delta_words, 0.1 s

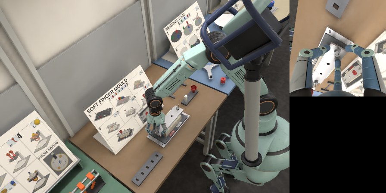R -58 1062 742, -1 100 0, -78 0 62, 46, tips 0 -31 147, 26 16 147, -27 16 146. Base. Camera 1146, -9 73 68, 99 12 0

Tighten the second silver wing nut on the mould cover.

R left 6 up 7 away 7 close 1t500500500i500500500m500500500 B500500500
